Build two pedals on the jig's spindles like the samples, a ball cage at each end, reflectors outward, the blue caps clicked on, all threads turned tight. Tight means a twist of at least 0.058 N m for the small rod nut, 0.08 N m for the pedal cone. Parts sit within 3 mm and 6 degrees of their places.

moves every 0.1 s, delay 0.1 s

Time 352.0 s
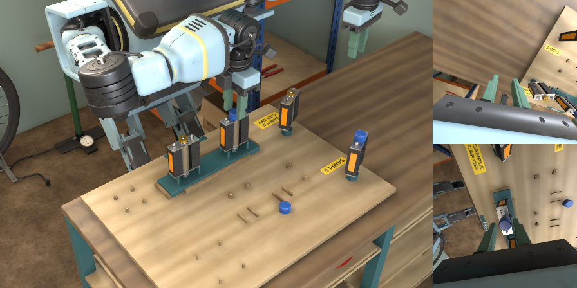C539 R510691516499600501562501422035e450641469 L587676557500600499435499424028e603646628

R517492470500525500500
R524503455500537500500e497500499
R528516449500542500500e500504499
R529524449499543499500
R530527449499543499500
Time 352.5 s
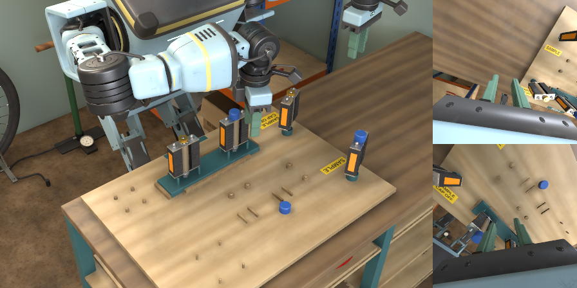C539 R521692497499600502511502401038e449640469 L587676557500600499435499424028e603646628

R529529450499542500500
R528530450499541500500e519515505
R524530457499535499500e517514505
R518529468499527499500e515514505
R512525480499518500500
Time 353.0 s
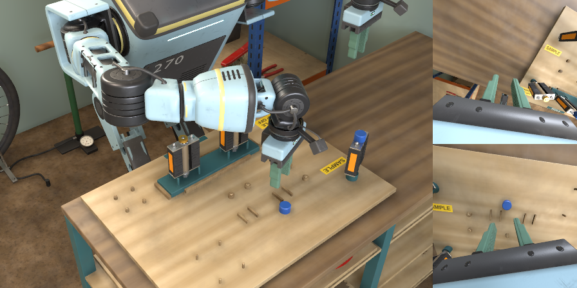C539 R535707472500600501444501417038e457648470 L587676557500600499435499424028e603646628

R507518490499509499500
R502513497
hold
R500501500500500500500
hold
hold
